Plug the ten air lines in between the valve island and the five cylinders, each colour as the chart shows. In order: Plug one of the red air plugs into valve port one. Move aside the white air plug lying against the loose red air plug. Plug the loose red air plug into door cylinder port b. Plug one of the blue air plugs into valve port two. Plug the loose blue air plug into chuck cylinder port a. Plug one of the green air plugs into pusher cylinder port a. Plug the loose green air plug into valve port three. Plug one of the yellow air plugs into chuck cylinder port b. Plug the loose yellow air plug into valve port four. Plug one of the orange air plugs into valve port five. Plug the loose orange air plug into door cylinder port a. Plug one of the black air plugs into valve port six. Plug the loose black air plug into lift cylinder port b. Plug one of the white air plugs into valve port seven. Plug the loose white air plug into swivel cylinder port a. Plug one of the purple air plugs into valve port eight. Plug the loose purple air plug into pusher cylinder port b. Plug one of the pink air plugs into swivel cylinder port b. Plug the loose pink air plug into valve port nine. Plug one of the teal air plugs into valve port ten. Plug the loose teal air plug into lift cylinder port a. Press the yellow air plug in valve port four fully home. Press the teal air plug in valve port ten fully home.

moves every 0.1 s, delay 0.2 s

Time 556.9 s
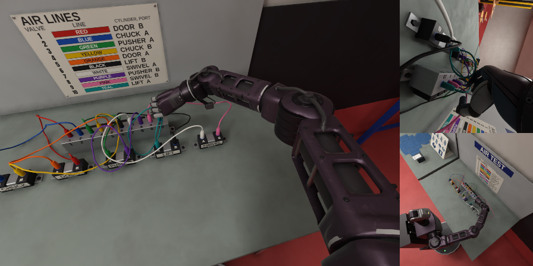C550 R464608363432553551442503419014t514521591i514558592m506537562r492534555l483533550e546567310 E500550

R495513501
R497509501
R498504500
hold
hold
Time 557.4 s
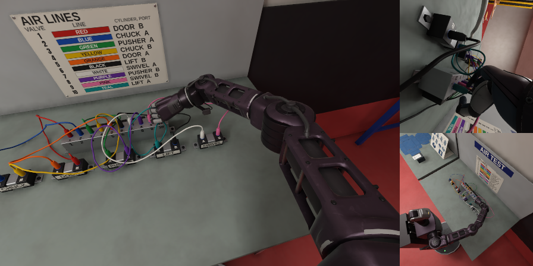C550 R463614364432553550442503419014t514521591i514558592m506537562r492534555l483533550e541571309 E500550

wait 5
R498499499t500504500i501495500
hold
Rt500504500i501495500
Ri500495500
Rt500502500i500495500
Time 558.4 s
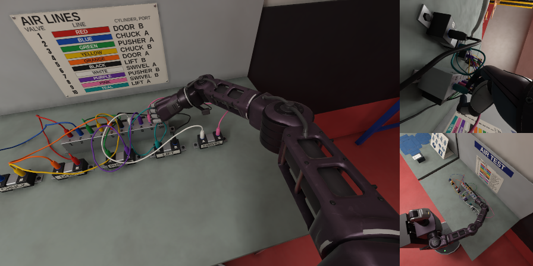C550 R462614364432553551442503419008t515524591i515553592m506537562r492534555l483533550e541571309 E500550

Rt500502500i500495500
Rt500503500i500499500
Rt500499499i500499499
Rt501507496i502491495m500500499r500500499l500500499
Rt502514492i504484491m500500497r500500497l500500498
Rt502520488i504481486
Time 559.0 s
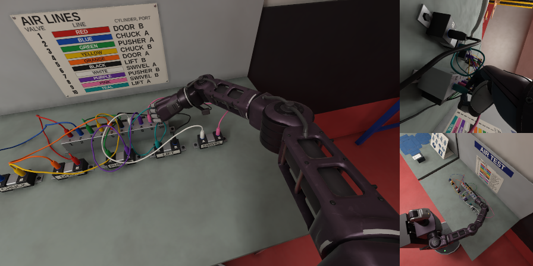C550 R462614364432553551442503419004t515526591i515549592m506537562r492534555l483533550e541571309 E500550

Ri504482486m500500497l500500498
R501500499t503522487i505480485m500500497r500500498l500500498
Rr500500498
Rt503522486i505479484m500500497r500500498l500500498
Rr500500498
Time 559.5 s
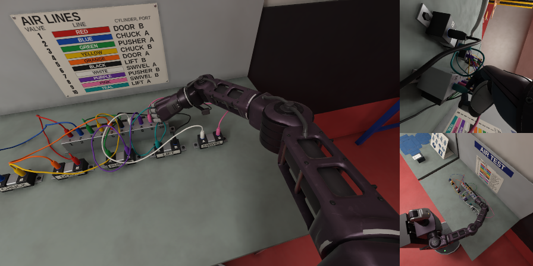C550 R462614364432553551442503419000t514529590i516546591m506537557r492534552l482533547e541571309 E500550

hold
Ri505478483m500501498r499500498l500501498
R500502499
R500504499500499500500
R500506500499499501500t504522485r500501499l500501499
R500509500498500501500
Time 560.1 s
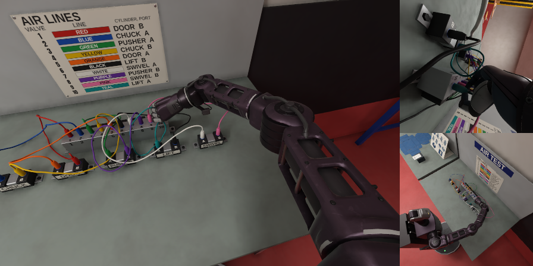C550 R462614364432553550442503418000t514529590i516546592m506538553r491534548l482534544e541572310 E500550

R501510500497500502500
R501510500497500502500
R501511500497500501500
Rr500501499
hold
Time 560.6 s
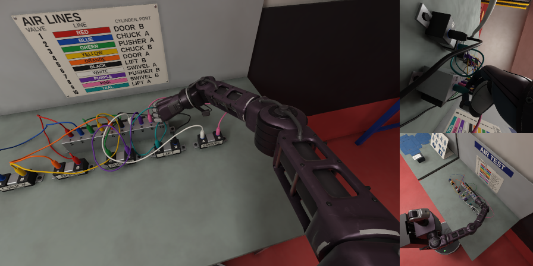C550 R462615364430552548442498418000t512530590i516546592m506538553r492535548l482535543e538574310 E500550

hold
R501507501
R501504500501500498500
R501501500502500498500
R501499500503500498500
R501499500
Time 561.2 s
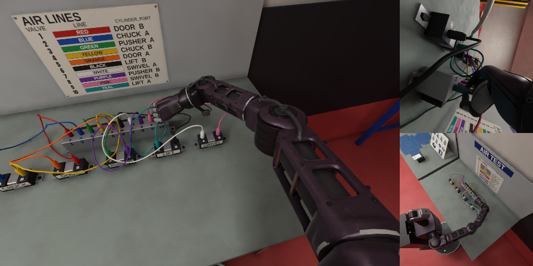C550 R462614364431553548442499419000t513530590i516546592m506538553r492536547l482535543e539573310 E500550

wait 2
Rt503520487i504481485r500500501
Rt502509494i502492493m500499504l501499503
R501500500500500500500t500496499i499507499m499500506r500499505l501498506
Rt500491501i499512500m499499508r500498507l500499504
Rt500489502i499513500m500498504r500499506
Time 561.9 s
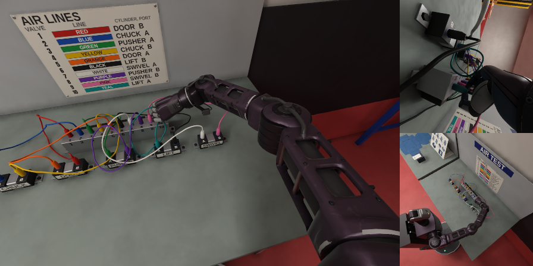C550 R462614364431553549442501418000t514529590i516547592m506537555r492535548l482534545e540572309 E500550

R499499498t500493501i499510500m500499503l500500501
Rt500498500i499506500m500501502r500500502
Ri499503500l500500501
R500496498l500500501
R502490497i500499500
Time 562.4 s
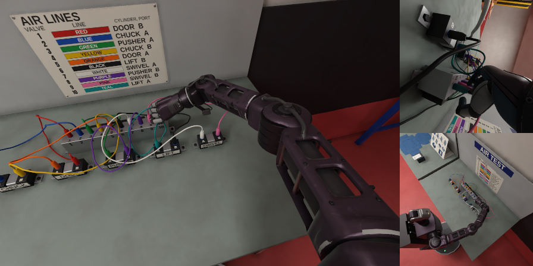C550 R462614364431553549442500418017t514520591i514562591m505536562r492534555l482533549e540572309 E500550

R504483495
R506477494i500498500
R508472493i500497500l501500501
R509468492
R512461489
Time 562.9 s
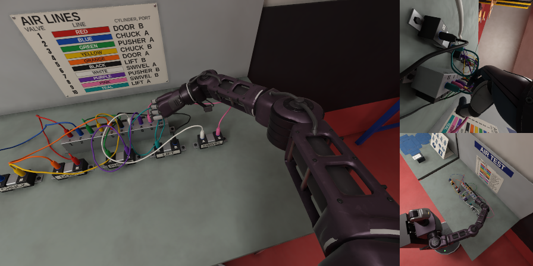C550 R464608363431553549442500419017t514520591i514561591m505537563r492534556l482533549e545568310 E500550

R516454486
R525455482
R535461478
R542472475
R547479473
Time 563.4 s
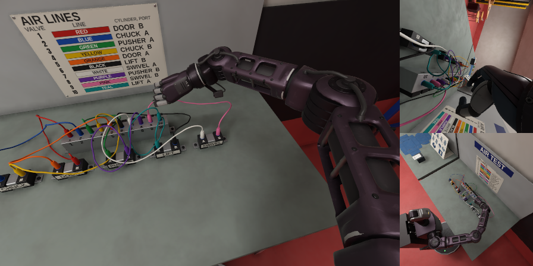C550 R474587356431553550442501419016t514520591i514559591m505537563r492534556l483533550e565553307 E500550

R543486475
R532491481
R518495488
R507498495
hold
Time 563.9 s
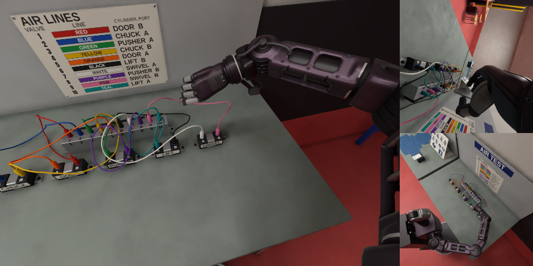C550 R493579345431553550442501419016t514520591i514559591m505537563r492534556l483533550e583549298 E500550

hold
hold
hold
hold
hold
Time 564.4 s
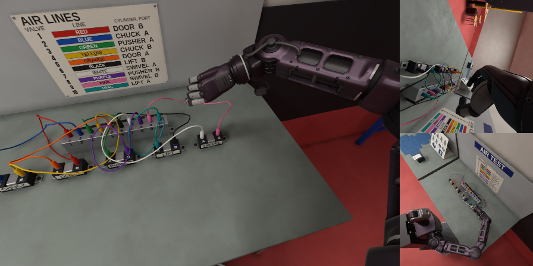C550 R494578345431553549442500418016t514520591i514559591m505537563r492534556l483533550e583549297 E500550

hold
hold
hold
hold
hold
